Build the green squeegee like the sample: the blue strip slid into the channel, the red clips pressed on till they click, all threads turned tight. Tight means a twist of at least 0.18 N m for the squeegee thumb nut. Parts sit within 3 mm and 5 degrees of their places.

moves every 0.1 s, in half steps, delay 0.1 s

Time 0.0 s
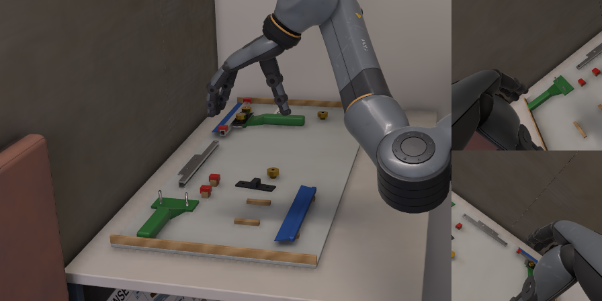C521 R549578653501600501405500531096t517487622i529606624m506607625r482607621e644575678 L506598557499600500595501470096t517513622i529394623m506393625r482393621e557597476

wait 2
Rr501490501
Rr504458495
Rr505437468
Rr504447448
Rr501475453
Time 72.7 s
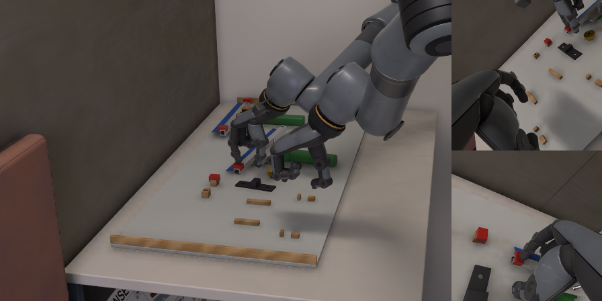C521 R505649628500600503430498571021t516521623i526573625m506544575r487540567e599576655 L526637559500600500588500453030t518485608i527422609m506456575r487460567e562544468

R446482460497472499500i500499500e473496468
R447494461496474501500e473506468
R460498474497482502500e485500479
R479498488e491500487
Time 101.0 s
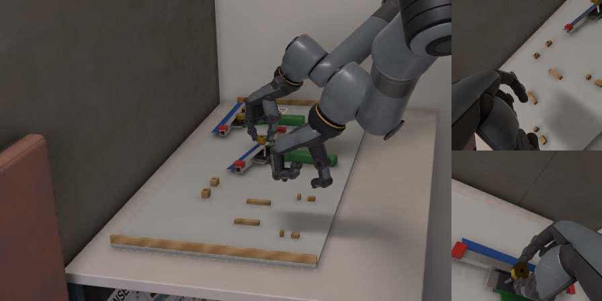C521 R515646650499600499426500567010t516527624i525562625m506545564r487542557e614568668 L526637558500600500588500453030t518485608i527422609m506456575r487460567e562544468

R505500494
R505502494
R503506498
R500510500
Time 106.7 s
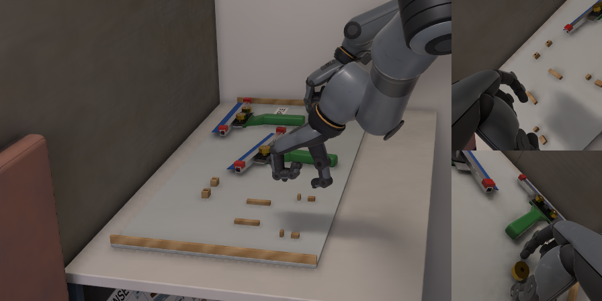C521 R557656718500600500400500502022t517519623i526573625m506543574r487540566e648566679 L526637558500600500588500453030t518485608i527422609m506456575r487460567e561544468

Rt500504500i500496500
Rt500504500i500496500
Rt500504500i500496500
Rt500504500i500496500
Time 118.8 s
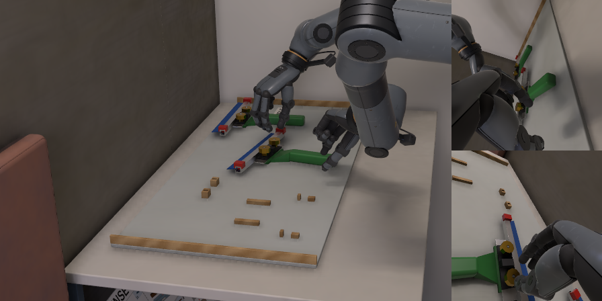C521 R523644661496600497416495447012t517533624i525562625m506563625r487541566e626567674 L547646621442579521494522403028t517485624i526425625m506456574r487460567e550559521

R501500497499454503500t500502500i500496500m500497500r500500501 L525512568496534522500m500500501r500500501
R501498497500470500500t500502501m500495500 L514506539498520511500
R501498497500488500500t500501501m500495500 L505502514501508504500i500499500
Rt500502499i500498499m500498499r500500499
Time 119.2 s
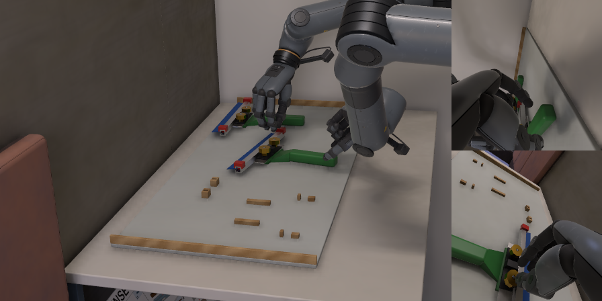C521 R522643660496600495435494424008t517535624i524558625m506560625r487541567e621572672 L551648634437571532471516406027t517484624i526423625m506456575r487460567e552563528

Rt500501500i500500499m500498500r500499500
Ri500501500
L497508507
L491520516
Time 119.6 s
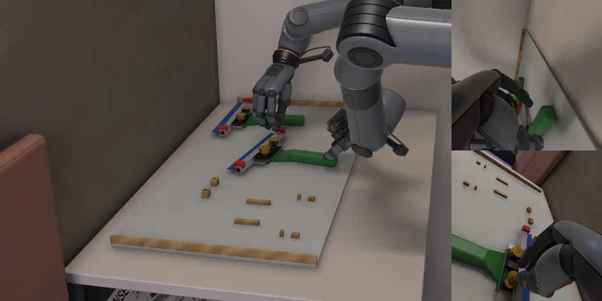C521 R523643660496600495435494424005t517536624i524558624m506558625r487540567e622572672 L551648634437571532470517406027t517484624i526424625m506456575r487460567e552564528

L492526517501498497500e505522514
L496526512
L497526507
L499524503
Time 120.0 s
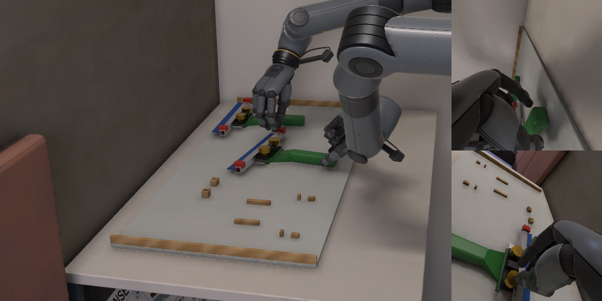C521 R522643660496600495435494424005t517536624i525558625m506557625r487540567e622573672 L550654638438571532472517406027t517484624i526424625m506456575r487460567e553569531

L502518499
Lt503499500i500501500
Lt503495500i499505500
hold
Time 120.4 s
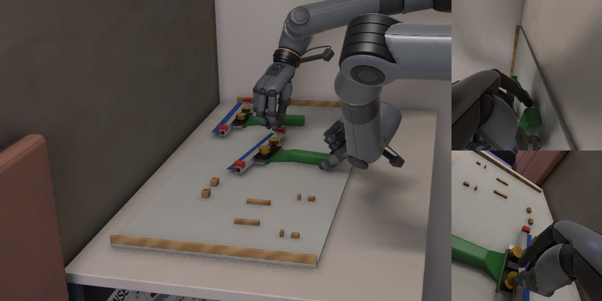C521 R523643660496600495435494424005t517536624i525558625m506557625r487540567e622573672 L550656638437571532471517406026t513483623i526424625m506456575r487460567e553571531

Li500505500
Lt504495501i499506500
hold
Lt504495500i500506499
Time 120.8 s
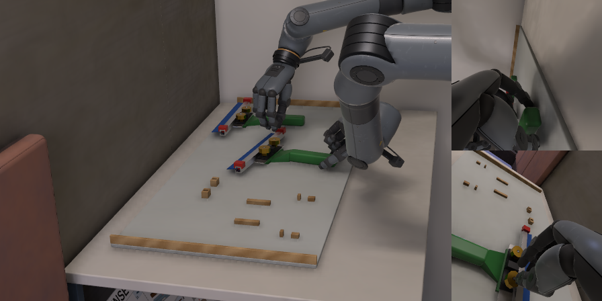C521 R523643660496600495435494424005t517536624i525558625m506557625r487540567e622573672 L550656638437571532471517406021t513480624i526429625m506456575r487460567e553571531

Lt504494500i500507500
Lt504493500
Li499506500
Lt502501500i499508499
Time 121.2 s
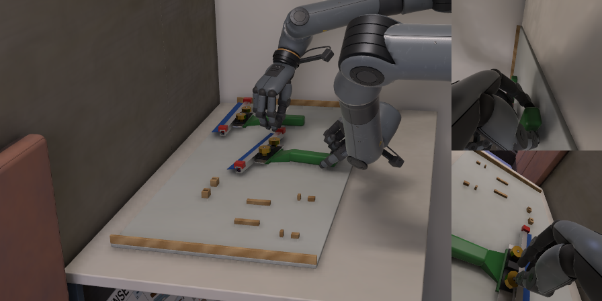C521 R523643660496600495435494424005t517536624i525558625m506557625r487540567e622573672 L550656638437571532471518406014t515475624i525432626m506456575r487460567e553571531

Lt502502500i499509499
Lt502493498i499510497r500500499
Lt503481495i498518493m500500497r500500497
Lt505471491i498527488
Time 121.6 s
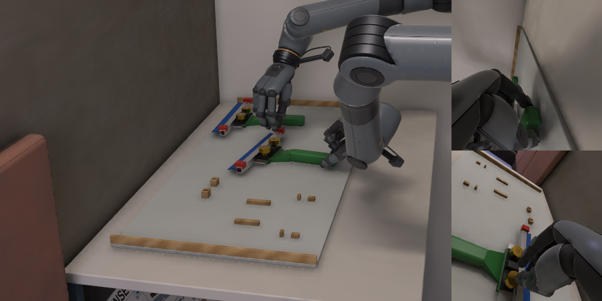C521 R523643660496600495435494424005t517536624i525558625m506557625r487540567e622573672 L550656638437571533471518406012t515475623i525435626m506456575r487460567e553571531

Lt505471490i498529487m500500497r500500497
Lm500500497r500500497
Lt504473491m500500497r500500497
Lm500500497r500500497
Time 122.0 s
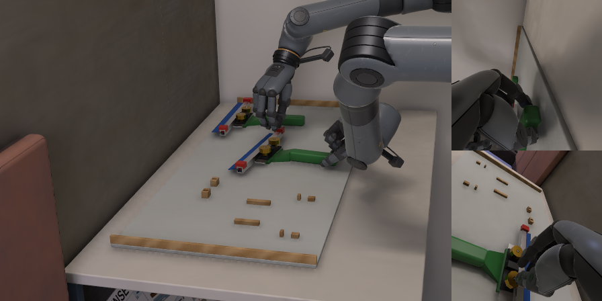C521 R523643660496600495435494424005t517536624i525558625m506557625r487540567e622573672 L550656638437571533471519406009t515472623i525435625m506456571r487460563e553572531

Lm500500497r500500497
R498508501
R497516502502498499500 Lm500500497r500499497
R497522502
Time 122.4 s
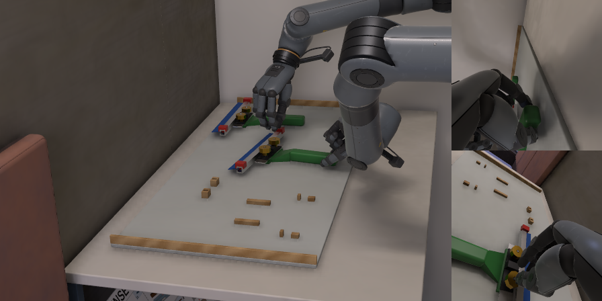C521 R523644660496600496435494424005t517536624i525558625m506557625r487540567e621574672 L550656638437571533472519406009t514471623i525435625m506456567r487460559e553572531

R497522502 Lm500500497
R498522501 Lm500499498r500499499
R497524499
R497520499500518500500
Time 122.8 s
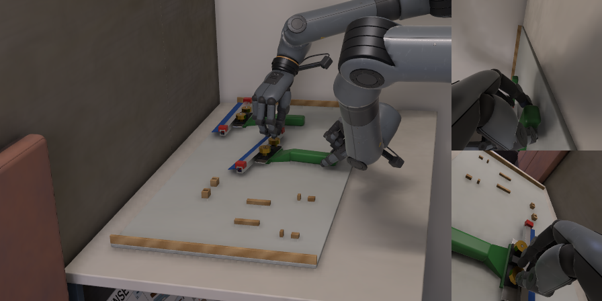C521 R522649660496600496436495424005t517536624i525558625m506557625r487540567e620576671 L550656638438571533472519406009t514471623i525435625m506456564r487458557e553572531

R498512501502546499500
R500514500501562497500i500499500e532458514 L498510497
R500514500499564498500e520448508
R500514500497556499500
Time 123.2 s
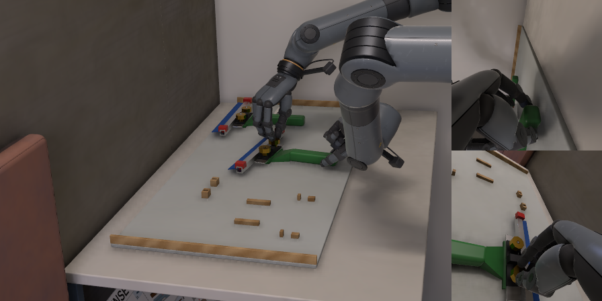C521 R522649660496600498417495445006t517536624i525559625m506557624r487540567e625571673 L550656638437571533472519406010t514471623i525435625m506455564r487458557e553572531

R501514502497546499500m500501501
R500514500499542498500e507480500
R502514499499542498500e513504505
R502514499497544499500
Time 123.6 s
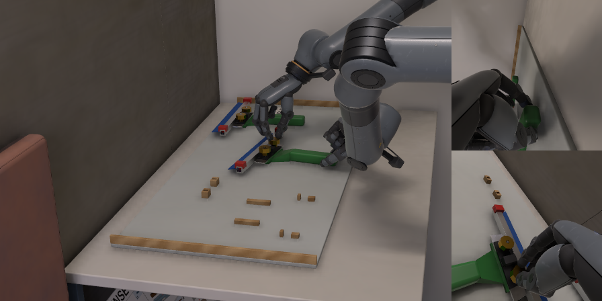C521 R522649660495600500402495483006t516535624i524558625m506557624r487540567e628563674 L550656638437571533472519406010t514471623i525435625m506455564r487458557e553572531

R501514497499554498500t501501499
R499514498499572498500t502501499i500498499m500502501
R499514498500584500500
R499514498499598498500t502502500e460532488
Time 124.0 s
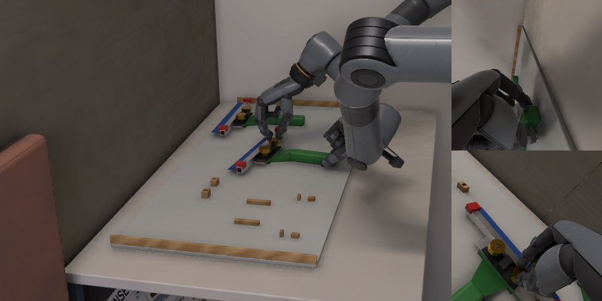C521 R522649660495600502404495529006t516535623i524558625m506557624r487540567e628570675 L550656638437571533472519406010t514471623i525435625m506455564r487458557e553572531

R497514499497610499500t502501500e433528473
R496514501499616498500t502504499i500497499m500499500r500501499e417528457
R496514501499618498500t502508498i500496499m500498499r500500497e409536446
R496514501501618497500t502511497i500495499m500497499e411538435
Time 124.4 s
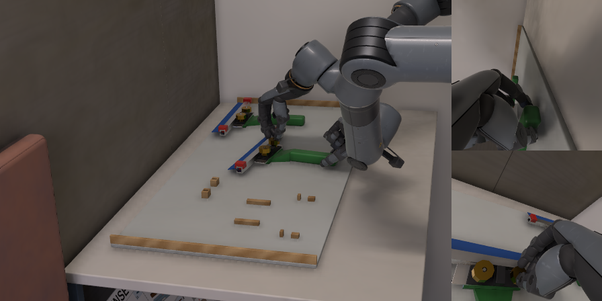C521 R522649661498600504456495590006t515534623i524557624m506556624r487540567e612576666 L550656638437571533472519406010t514471623i525435625m506455564r487458557e553572531

R496514501501614497500t503511497e415538425
R497504502501574497500t503508498i500497499m500499500r500500499
R499492503502522499500t504502500i500500499m500503501r500500501
R499490503503460501500t503498501i500501500m500505502r500500502
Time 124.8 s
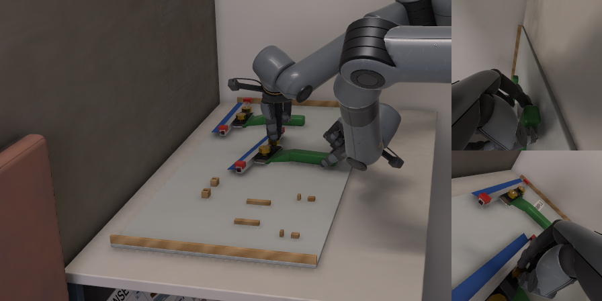C521 R521649660501600504520495598003t514537623i524558625m506554623r487540564e601580657 L550656638438571533472519406010t514471623i525435625m506455564r487458557e553572531

R499492503501412502500t502499501i500499500m500503502
R503500501500390500500e581464565
R503500501498384501500
R502500499498384501500
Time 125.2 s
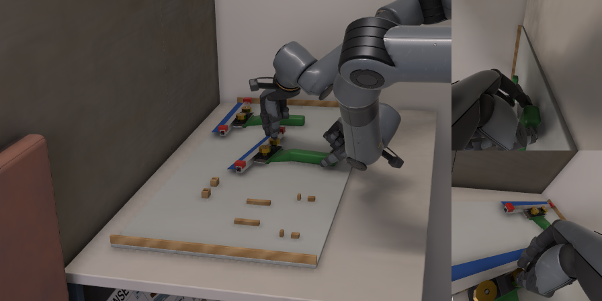C521 R521648660499600505466495594005t517536624i524558625m506558625r487540566e612576666 L550656638438571533472519406010t514472623i525435625m506455564r487458557e553572531

R503500498499384503500e582472538
R503500501499396503500
R501500502498408501500e534468511 Lt506473491i497530487m500500499r500499499
R501502502498418501500
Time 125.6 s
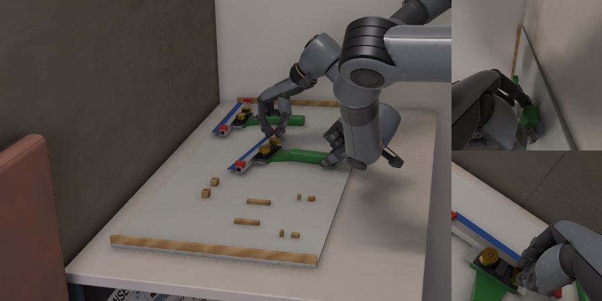C521 R522648660496600502404495529005t517536624i524557625m506557625r487540566e630568675 L550656638437571533472519406010t514472623i525435625m506455564r487458557e553572531

R499498503498436501500
R498498504498452501500e483464490
R498500504501458502500
R498500501501458502500
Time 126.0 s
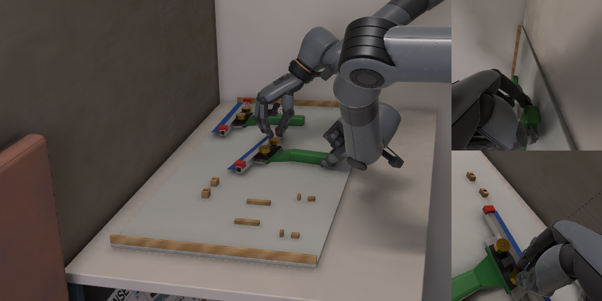C521 R522648660495600499402495483005t517536624i524557625m506557625r487540566e627561673 L550656638437571533472519406010t514472623i525436625m506455563r486457556e553572531

R500502500500458500500e498532504
R500502500501450497500e497564507
R499502503502438499500e489576502
R499500503500432500500
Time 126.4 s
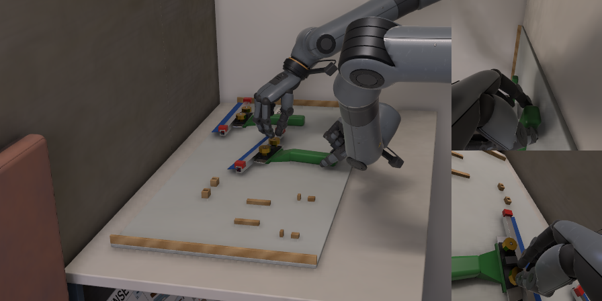C521 R522648660496600498414496450005t517536624i524557625m506557625r487540566e626572674 L550656638437571533472519406010t514472623i525436625m506455563r486457556e553572531

R500506500498440501500
R497516499498468501500
R498522501500500500500
R498512501502534499500
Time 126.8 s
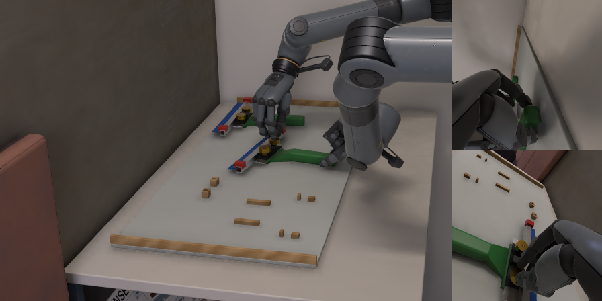C521 R522650660496600495435494424005t517535624i524557625m506557625r487540566e621578672 L550656638438571533472519406010t514472623i525436625m506455563r486457556e553572531

R501514502501558497500m500501500
R501514502501566497500
R501514502502560499500
R500514500500554500500
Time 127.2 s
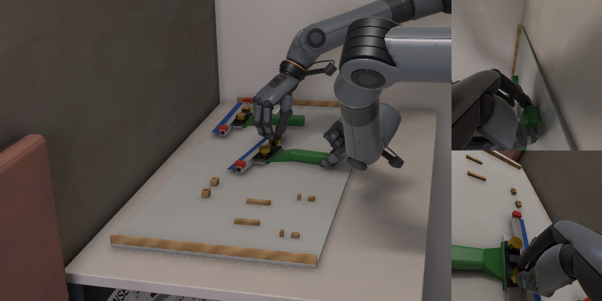C521 R522650660496600499410496457005t517536624i524558625m506557624r487540566e628571675 L550656638437571533472519406010t514472623i525435625m506455563r486457556e553572531

R500514500497548499500e508476502
R500514500497546499500e506490501
R501514497497546499500e511516505
R501514497499558498500m500501501e512536506
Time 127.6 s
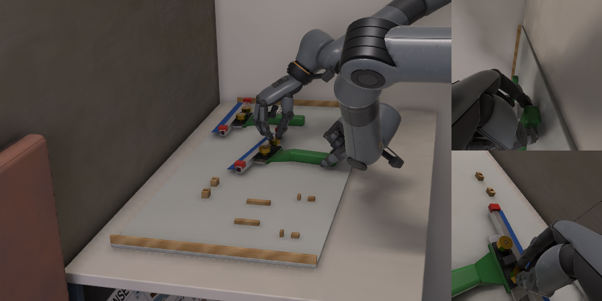C521 R522650660495600500400495492005t516536624i524558625m506557624r487540566e630569675 L550656638437571533472519406010t514472623i525435625m506455563r486457556e553572531

R499514498500574500500e498538501 Le499500503
R499514498498584501500e481532494
R496514498497598499500
R496514498499610498500t502501499
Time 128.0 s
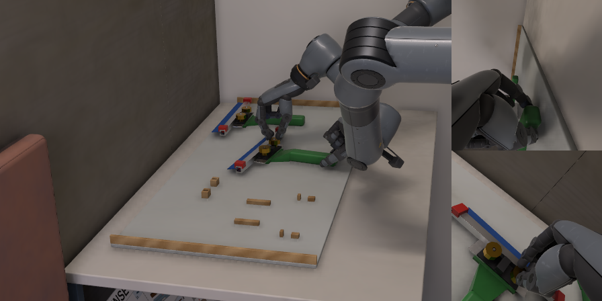C521 R522649661496600502412495547006t516535624i524557625m506557624r487540566e626575674 L550656638437571533472519406010t514472623i525436625m506455563r486457556e553572531

R497514499500616500500t502502499m500502501
R496514501500616500500e411534445
R494514499499616498500e406530431
R494514499502608499500t503504500m500503502e415532425
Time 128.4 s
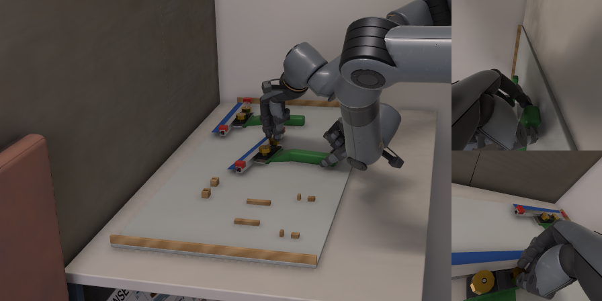C521 R522649661499600504480496598006t516534623i524557625m506556624r487540566e608583663 L550656638437571533472519406010t514472623i525436625m506455563r486457556e553572531

R494514499502566499500
R496514501500524500500
Rm500502502
Rt503503499
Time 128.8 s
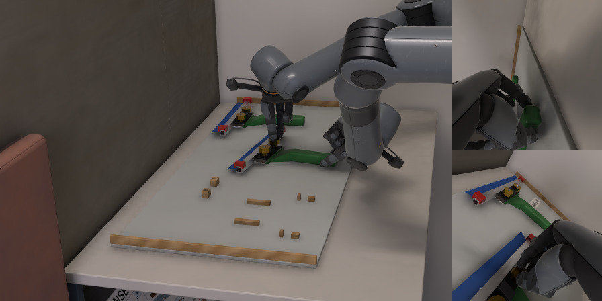C521 R522649660502600504521495598005t516535624i524557625m506557624r487540566e602585656 L550656638437571533472519406010t514472623i525435625m506455563r486457556e553572531

R496514501t503501499i500502499m500505502
R494504502i500502500
R494494502501492502500
R495492503502450503500m500505502
